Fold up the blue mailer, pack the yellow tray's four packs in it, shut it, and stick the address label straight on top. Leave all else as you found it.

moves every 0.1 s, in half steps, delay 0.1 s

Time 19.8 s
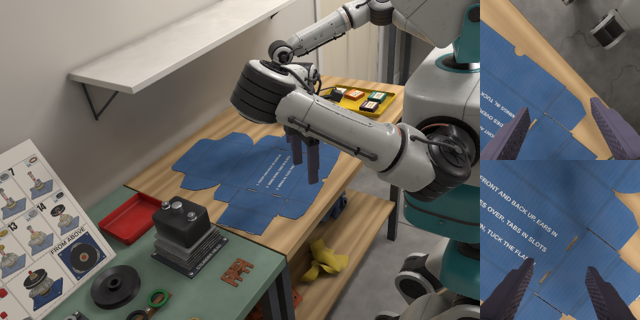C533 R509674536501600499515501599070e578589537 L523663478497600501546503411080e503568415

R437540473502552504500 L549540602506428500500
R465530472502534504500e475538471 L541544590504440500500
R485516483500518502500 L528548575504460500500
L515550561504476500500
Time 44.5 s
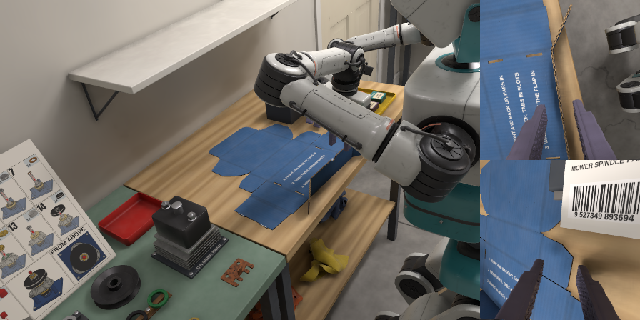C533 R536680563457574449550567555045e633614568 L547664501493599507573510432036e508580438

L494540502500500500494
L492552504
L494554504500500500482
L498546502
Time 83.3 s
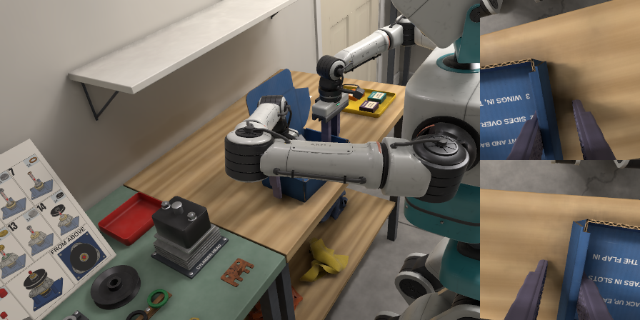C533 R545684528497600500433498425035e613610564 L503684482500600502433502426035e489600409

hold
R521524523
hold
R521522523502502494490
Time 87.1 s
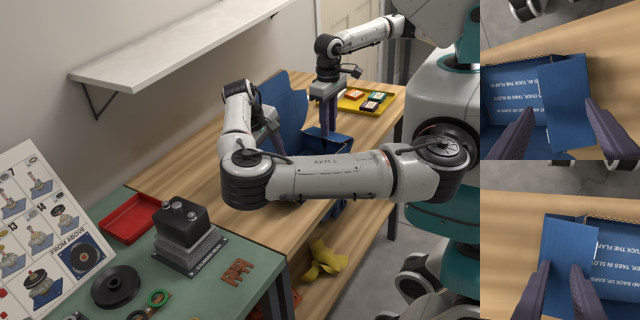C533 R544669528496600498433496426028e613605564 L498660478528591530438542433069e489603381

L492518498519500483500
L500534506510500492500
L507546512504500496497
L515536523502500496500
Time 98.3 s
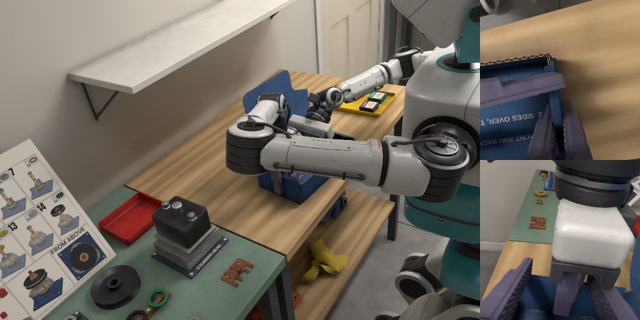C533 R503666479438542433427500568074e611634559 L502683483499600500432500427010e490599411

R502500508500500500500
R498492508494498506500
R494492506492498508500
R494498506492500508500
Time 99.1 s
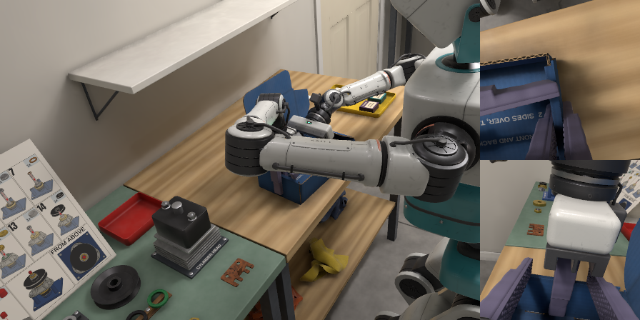C533 R503665481436533431427499568074e615641558 L502683483500600500432500427009e490599411

R506532506 L498512498
R506540508 L496518496
R506544508 L494524494
L492528492
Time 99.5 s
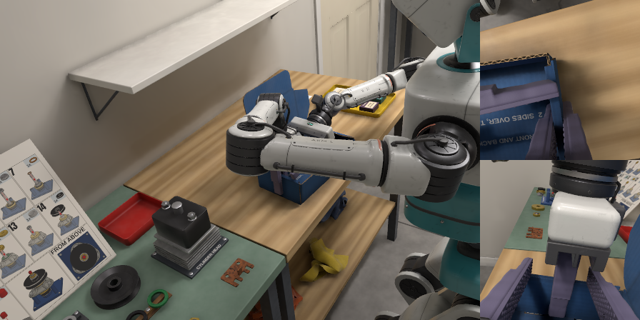C533 R503665481435530430427500568074e617644556 L502683483500600500432500427009e490599411

R506544508 L492530490
L489530489
hold
R506544508
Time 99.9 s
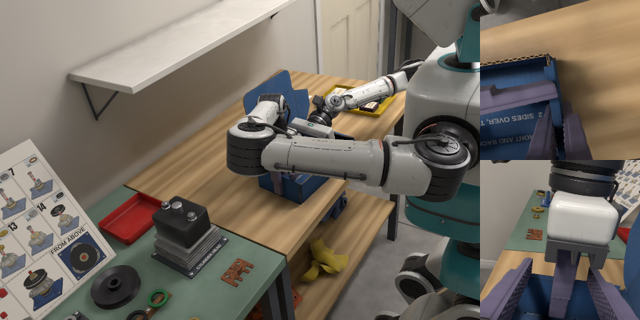C533 R503665481434529430427500568074e617645556 L502683483499600501431500427009e490599410

hold
R504544506510498492500
hold
hold
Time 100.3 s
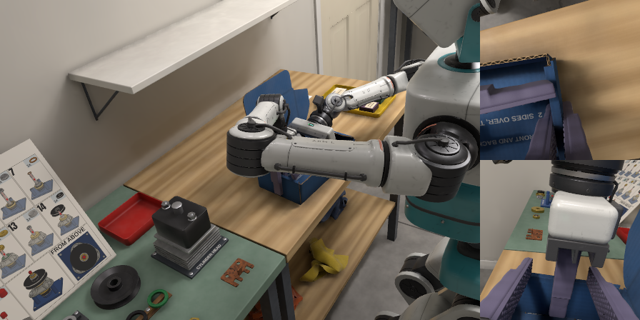C533 R503665481434529430427500568074e617645556 L502684483500600501431501427009e490599410

hold
hold
hold
R496514500
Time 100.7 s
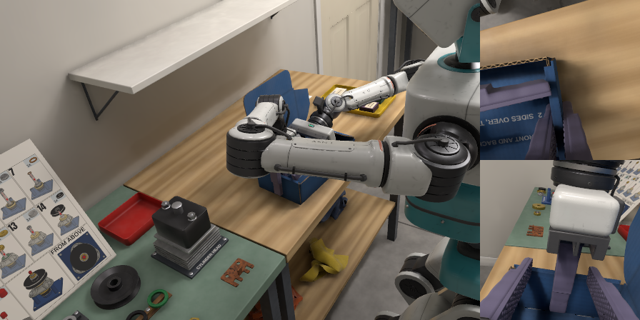C533 R504669482435531431427499568074e618645556 L502684483501600502431502427010e490600409

L494522492
L496516496
L500510498494500502517
L502504500
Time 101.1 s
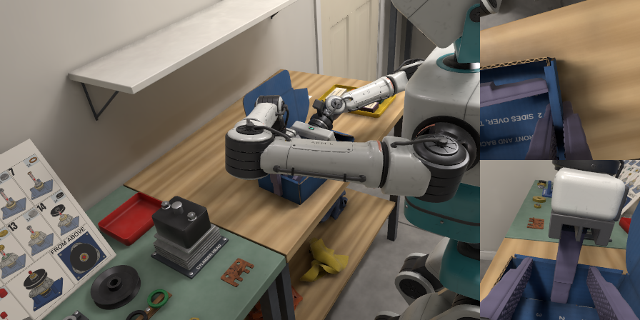C533 R504671483435533431427499568074e617644557 L502684483500600502432501427009e490599410

L502500502
L502496502
hold
hold
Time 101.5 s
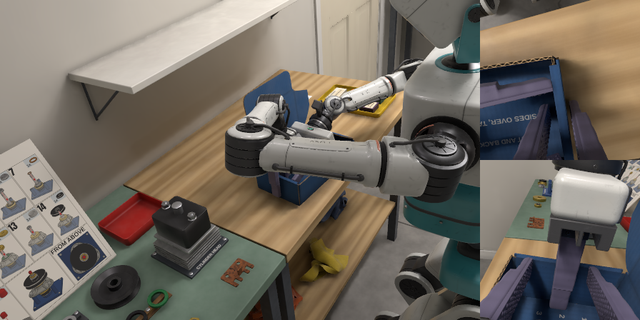C533 R504671482436534431427499568074e617644557 L502683483500600500432500427026e490599411

hold
R506484508 L498500500
R515466515 L496494498500500500503
R531458524508502494500 L496474498
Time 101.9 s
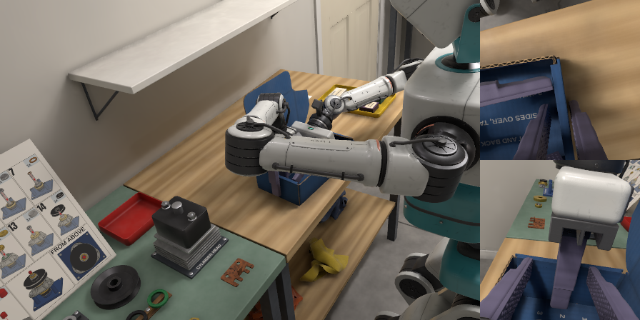C533 R505668483436534431427500568074e619642558 L502683483500600500432500427026e490599411

R548462534517500489494 L496454496
R560470541536490492500e528416535 L496432496
R566482547554478497486 L496422496
R563488551564470503500 L486446493
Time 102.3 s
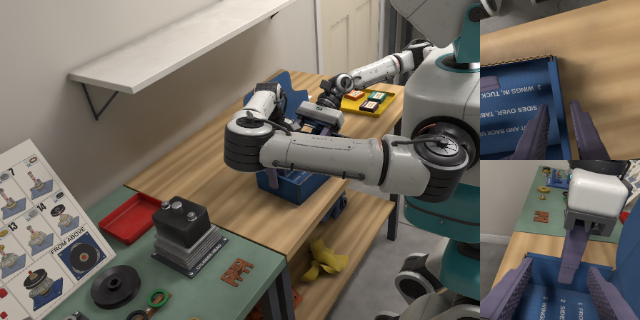C533 R516660491441551437424490564073e625625566 L501671482500600500431500427029e491592408

R557492551569466509494 L477482487
R553494555569460513500 L482510491
R551494562565452513512 L494524496
R550496570559444513500 L500530500
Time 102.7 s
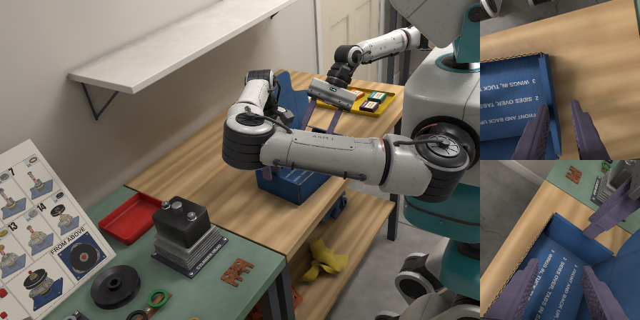C533 R529658503451575456413460528058e629614568 L498668480500600500432500427029e490593406

R548500574555436513530 L500530500e498510500
R546506580547430514500 L498536498e498510500
R542514582537426516538 L498540498e498514504
R534526572523432521500 L498542498e498516506
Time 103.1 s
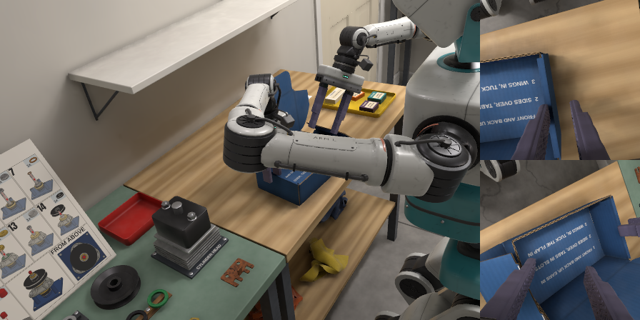C533 R540658520461586466420450466087e637611568 L498669481500600501432501427029e490593406

R525538555509446526500 Le498514506
R511548529501470518500
R496548504498490508500
R481530487496498504500
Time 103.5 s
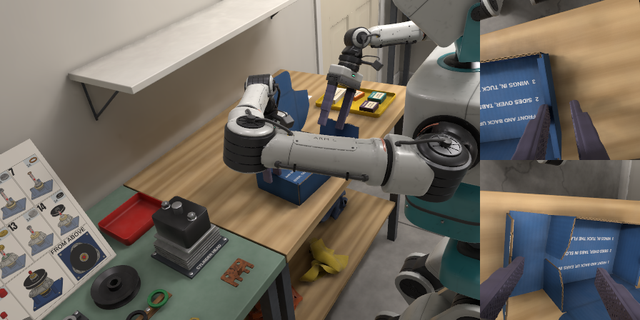C533 R546666529461582459444443440096e646616567 L498669481500600501432501427029e490593406

R475512477496500504497
R471502475496500504500 L498538498
R471504473494500502494 L498534498
R473506475494500502500
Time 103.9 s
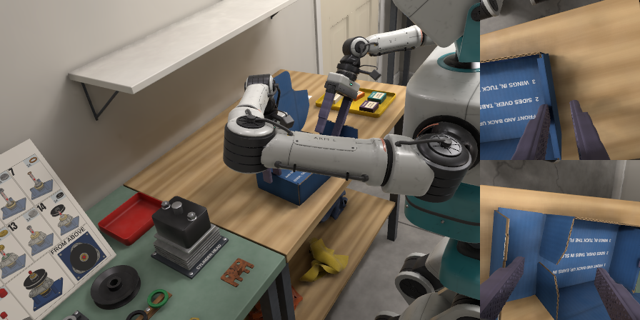C533 R541668524458580456446440441095e641618568 L498669481500600501432501427029e490593406

R475506477494500504496e484502501
R477504479496500504500
R479502481496500504487
R488506491498500502500
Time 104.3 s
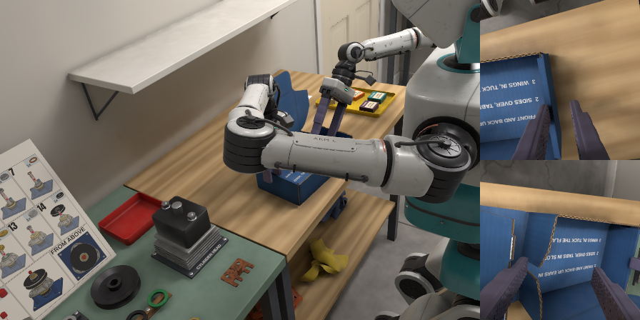C533 R536669519456577454448437443076e638619568 L498669481501600501432501427029e490593406

R498510504502500498487
R502514510
R502514508504500496495
R500516506515500485500
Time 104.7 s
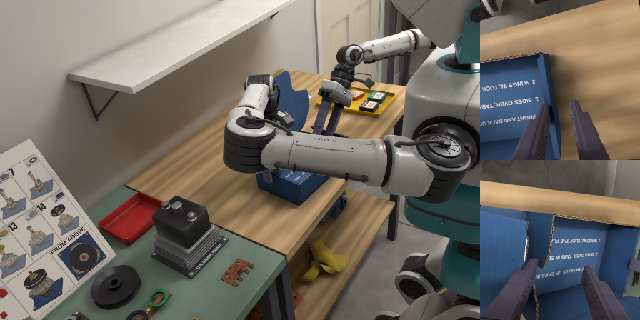C533 R536671519457578455447437443055e637619568 L498669481500600501432501427029e490593406

R498516502527500475496
R496518500534500466500
R496518502540500462500
R498520504544500462500
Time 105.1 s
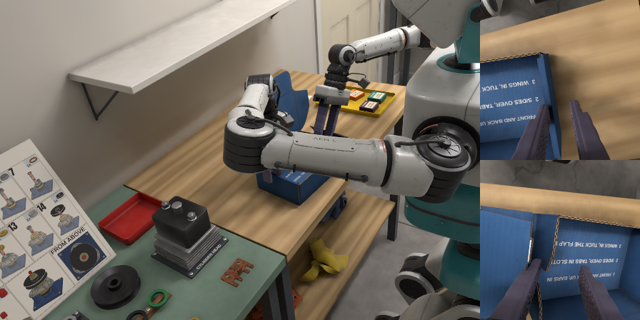C533 R536674519475593473437463432051e619613566 L498669481500600501432501427029e490593406

R500522506540502464500
R502524510529502475500
R507524512517500485489
R511522513
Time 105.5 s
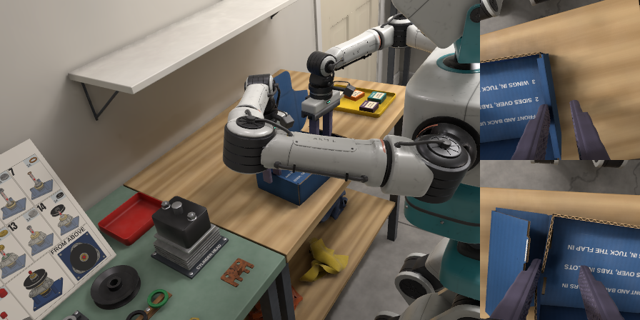C533 R537678520498600498431497427051e602609560 L498669481500600501432501427029e490593406

R511520513500500498471
R507516512
R500510506500500500468e502494502
R498506504e500492500
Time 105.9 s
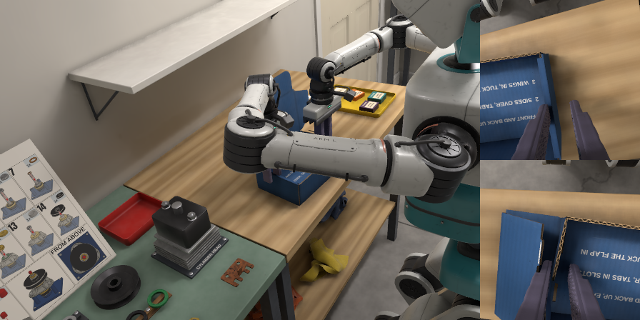C533 R539682522499600500431500427012e604609561 L498669481500600501432501427029e490593406

R498506502
R498508502
R498510502
R498512502
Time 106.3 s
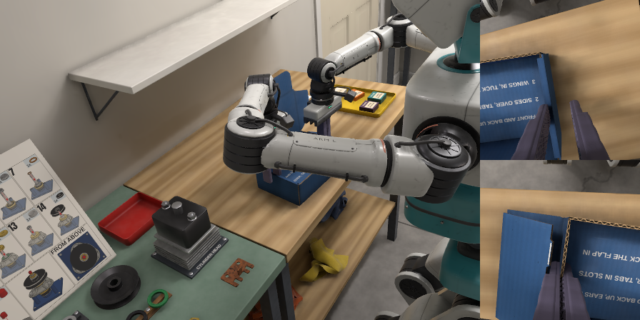C533 R540682523500600500432500427002e604609561 L498669481500600501432501427029e490593406

R498514502
R498516502
R498518500
hold
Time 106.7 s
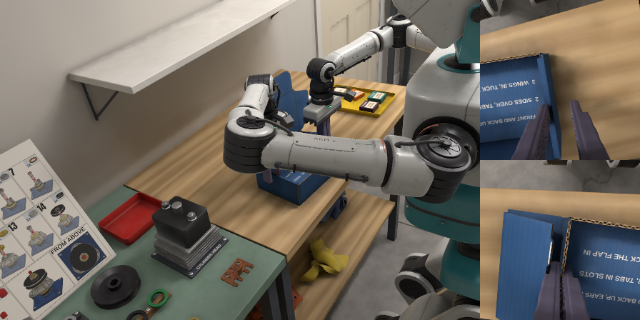C533 R540682523500600500432500427002e604609561 L498669481500600501431501427029e490593406

R498516500
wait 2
R498508500500500502510
R498496498500502502500
R498478498
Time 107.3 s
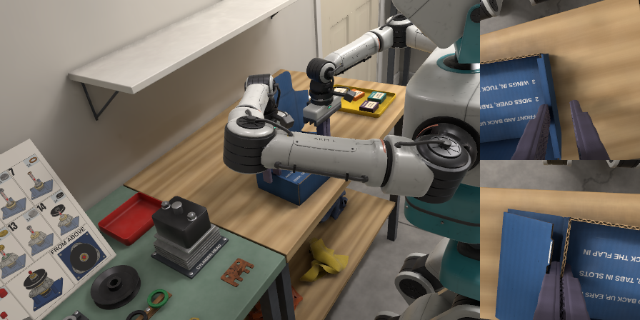C533 R540682523500600500431500427008e604609561 L498669481501600501431501427029e490593406

R498456498500500502506
R498440502500500500500
R496428502500500500512
R500430506494500504500
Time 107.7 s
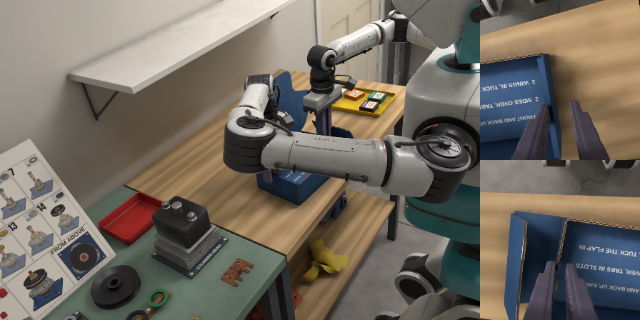C533 R540669523499600500431499428026e605603561 L498669481500600501431501427029e490593406

R507440512488500509529
R513460519481500517500
R517480523471500525536
R523500529464500532500
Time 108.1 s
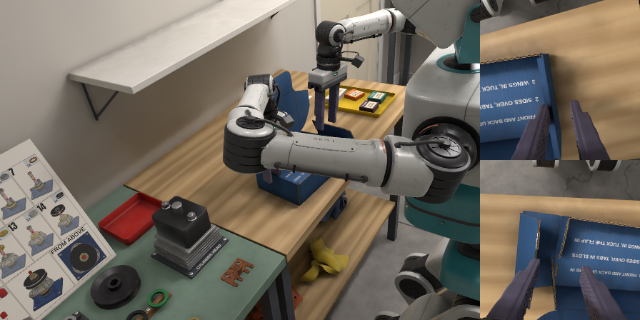C533 R543659526485598486433479429076e620604566 L498669481501600501431501427029e490593406

R524512531460500534520
R521518527462500532500
R515520521467500528500
R507514514483500517500
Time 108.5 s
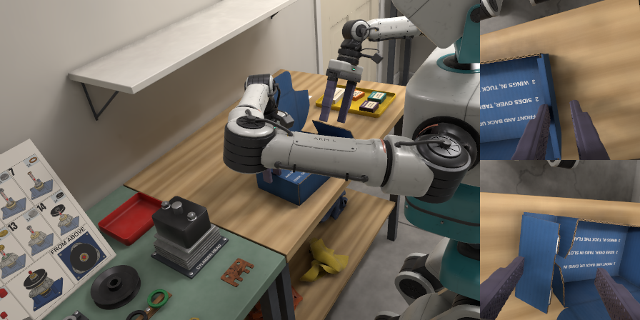C533 R548661531462583460442445440096e648613567 L498669481500600501431501427029e490593406

hold
hold
hold
hold
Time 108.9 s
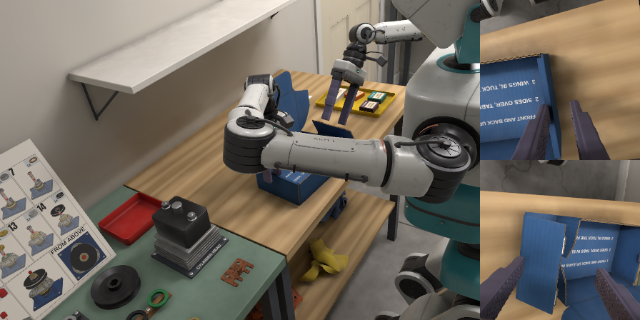C533 R549662532460582459444443441096e650614567 L498669481500600501431501427029e490593406

hold
R496504502
R494504504
hold
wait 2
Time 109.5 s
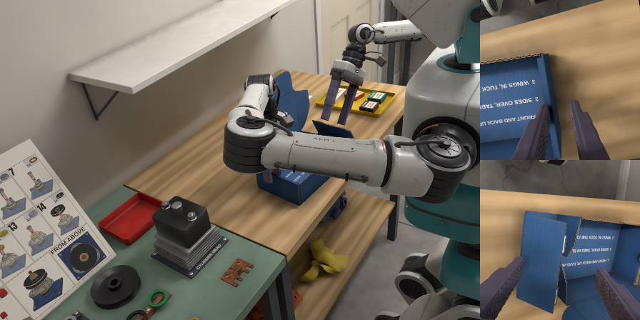C533 R548662532460582459444443441096e649614567 L498669481500600501431501427029e490593406

R498520504490498506500
R500538506481498515500
R502546506477500519500
R500544506479500521500
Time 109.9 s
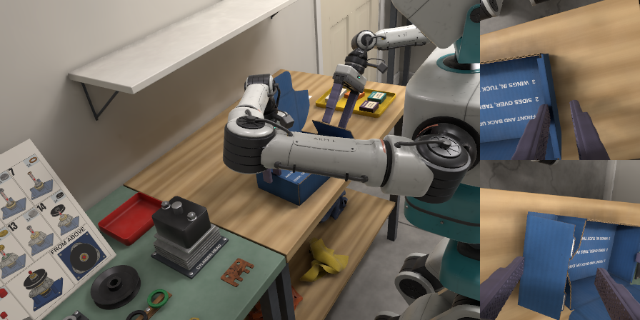C533 R549668533453572450450431447096e655618566 L498669481500600501431501427029e490593406

R496542502483500517500
R490536497489502511500e502508498
R483522487494500504500e490502502
R479506483e484506503
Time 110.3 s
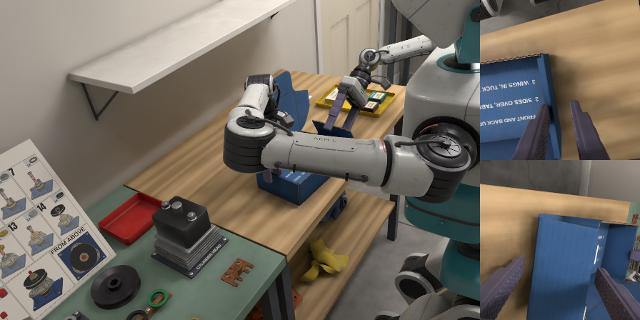C533 R547675531446562443458422454096e657620565 L498669481500600501431501427029e490593406

R481492483
R483484487502500498500
R486478491504502496500
R485480489506500494500
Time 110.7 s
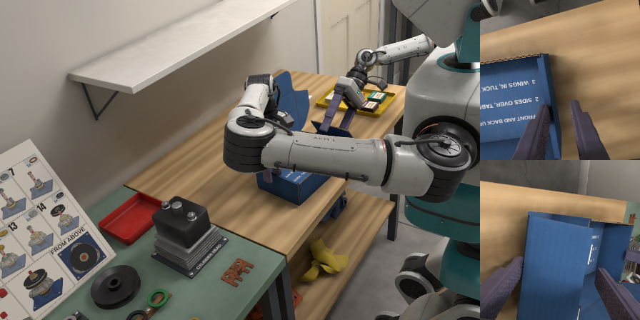C533 R544672528447564445456423453096e654620565 L498669481500600501431501427029e490593406

R485482487508500494500
R485486487508500492500
R490494493
hold
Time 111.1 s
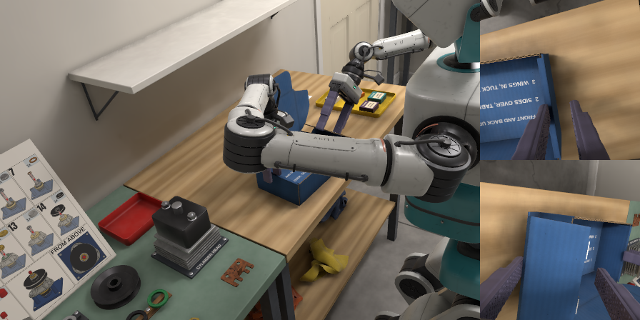C533 R542668525450569448453428449096e650618567 L498669481500600501431501427029e490593406

hold
R488500493504500496497
R477500483508500492493
R473504477508500492500
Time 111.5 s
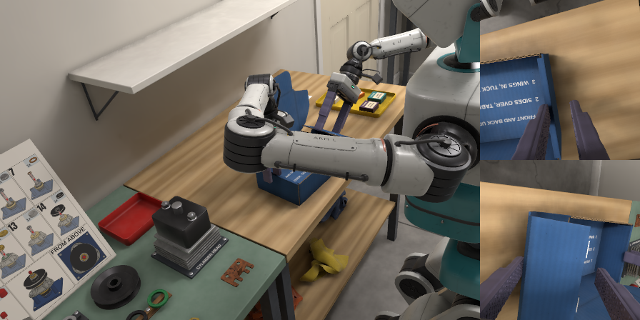C533 R540668523452572450451431447096e646618567 L498669481500600501431501427029e490593406

R475506477506500494488
R477508479506500496500
R479510481504500496480
R490516493504500496500
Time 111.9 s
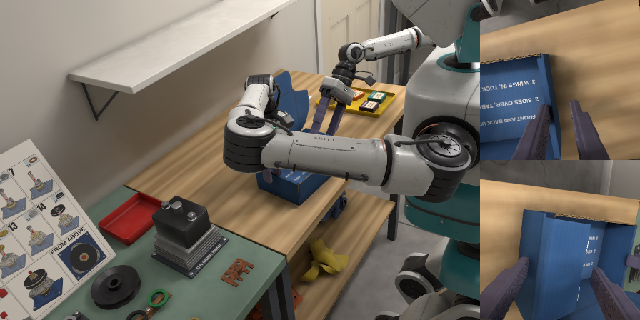C533 R536670519456577454447436444067e638618568 L498669481500600501431501427028e490593406

R498516502504500498493
R498516502502500498500 L500534498498500500500
R496512500500500498494
R496512498509500490500
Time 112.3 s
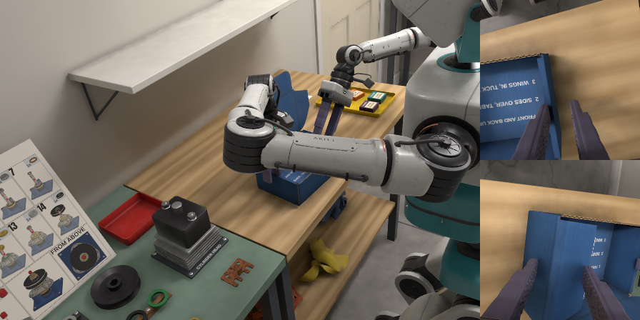C533 R536672520458580456445440442055e637617568 L498669481500600502431501427028e490593405

R492514496523500477496
R494518496534500468500e405460491
R494520496540500464497
R496524500540500462500
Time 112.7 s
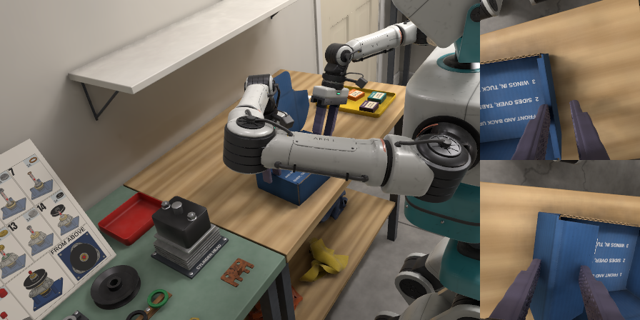C533 R536674520479595478435470431050e618610566 L498669481500600502431501427029e490593405

R498526502536500466497
R502528506527500475490
R504528510515500485500
R507526512506500494500
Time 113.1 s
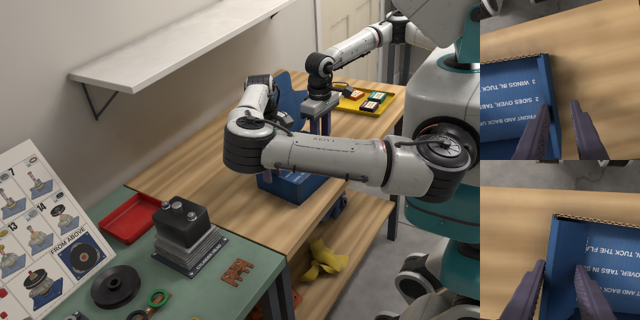C533 R537679521499600499432499427040e602606560 L498669481500600502431502427029e490593405

R511522515502500498490
R509516514500500500490
R504510508500500500470
R500508504
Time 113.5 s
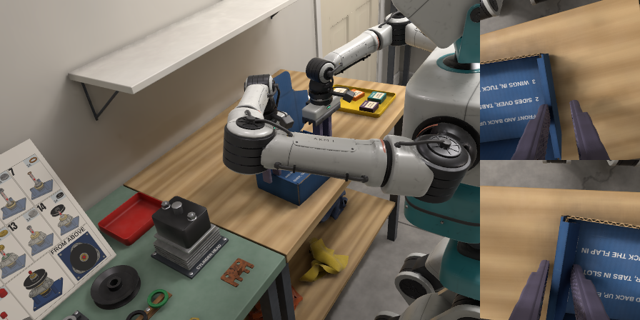C533 R539682523500600501432500427010e604607561 L498669481501600502431502427029e490593405

R496506500498500500500
R496508500
R498510500
R498512500
R496516500
R496518500
hold
R498520500
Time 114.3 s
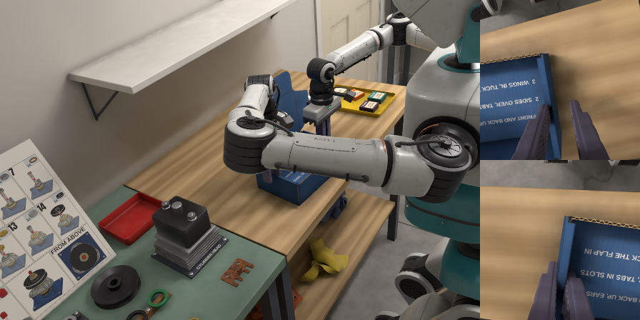C533 R539682523500600501432500427009e604607561 L498669481500600502431502427029e490593405

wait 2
L506514498496500500507
L514494497496498498519
L530472503502486492500
L537454512511470483524e501482478
L539466520519454471500
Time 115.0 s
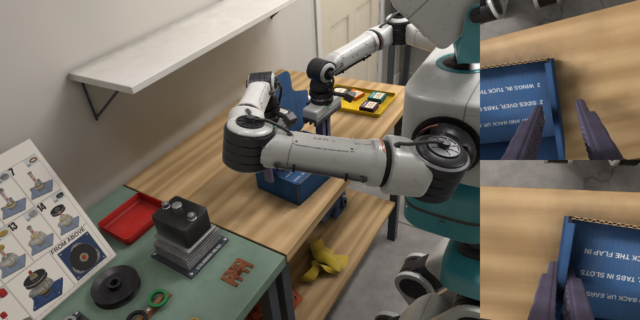C533 R539682523500600501432500427009e604607561 L502664481505600503437505422056e490591403

L541484528522442461508
L542492530524438457500
L540492532524438457507
L542492538520438453500
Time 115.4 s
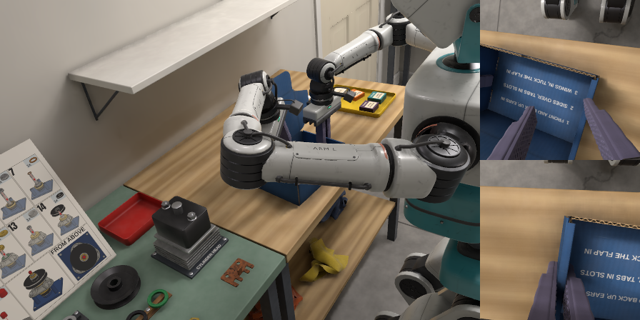C533 R539682523500600501432500427009e604607561 L513660487529591530489535407072e488597392

L542496544513440447503e498530466
L545502550507446442500
L547506554503452438500
L545510558499456432500
